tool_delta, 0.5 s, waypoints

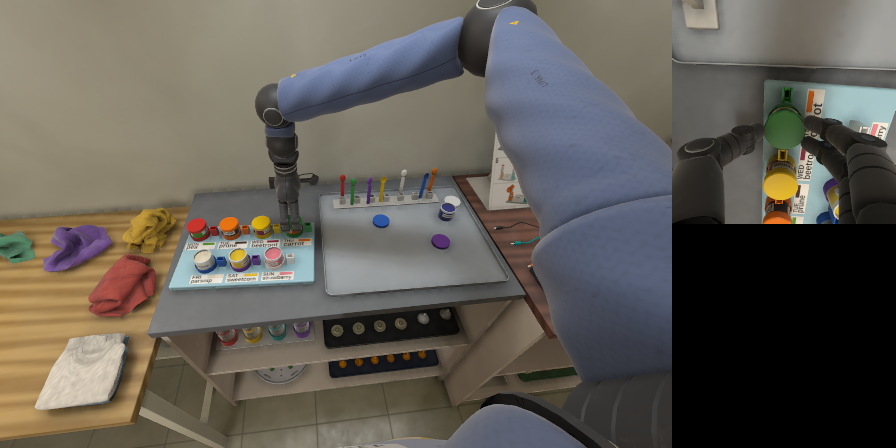R -136 639 638, -1 100 0, 6 0 -100, 48, tips 0 -36 176, 15 34 178, -15 34 178. Base. Head -15 46. Camera 719, 0 72 69, 100 0 0

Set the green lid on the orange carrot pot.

R500500497500500500509t500495500i500505500m500505500 B500500500
